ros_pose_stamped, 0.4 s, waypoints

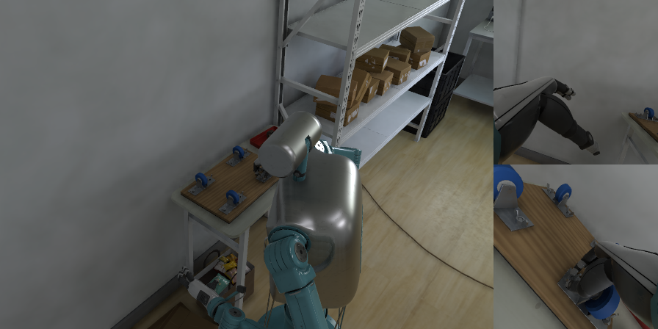R 299 -508 39, -1 1 -100, 97 -25 -1, 3, tips 14 34 123, 16 60 125, 7 45 63. L 361 183 162, 33 -82 -47, -91 -13 -40, 96, tips 15 12 123, 21 -106 124, 4 -106 125. Base. Camera 12 957 1316, 19 -76 -63, -97 -24 0
right_pose: {position: {x: 0.2994, y: -0.5083, z: 0.0393}, orientation: {x: -0.791, y: -0.612, z: 0.000, w: 0.005}}
right_gripper: {position: 0.0033}
right_thumb: {thumb_x: 0.0136, thumb_y: 0.0342, thumb_z: 0.1232}
right_index: {index_x: 0.0163, index_y: 0.0601, index_z: 0.1246}
right_middle: {middle_x: 0.0066, middle_y: 0.0448, middle_z: 0.0630}
left_pose: {position: {x: 0.3612, y: 0.1829, z: 0.1621}, orientation: {x: 0.578, y: -0.632, z: 0.483, w: 0.184}}
left_gripper: {position: 0.0960}
left_thumb: {thumb_x: 0.0151, thumb_y: 0.0119, thumb_z: 0.1231}
left_index: {index_x: 0.0212, index_y: -0.1056, index_z: 0.1243}
left_middle: {middle_x: 0.0041, middle_y: -0.1062, middle_z: 0.1253}
base: {forward: 0.0000, left: 0.0000, turn_left: 0.000}

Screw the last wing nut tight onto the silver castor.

right_pose: {position: {x: 0.2996, y: -0.5094, z: 0.0392}, orientation: {x: -0.955, y: -0.297, z: -0.001, w: 0.001}}
right_gripper: {position: 0.0000}
right_thumb: {thumb_x: 0.0174, thumb_y: 0.0422, thumb_z: 0.1211}
right_index: {index_x: 0.0168, index_y: 0.0533, index_z: 0.1227}
right_middle: {middle_x: 0.0065, middle_y: 0.0435, middle_z: 0.0644}
left_pose: {position: {x: 0.3616, y: 0.1828, z: 0.1621}, orientation: {x: 0.578, y: -0.632, z: 0.483, w: 0.184}}
base: {forward: 0.0000, left: 0.0005, turn_left: 0.000}
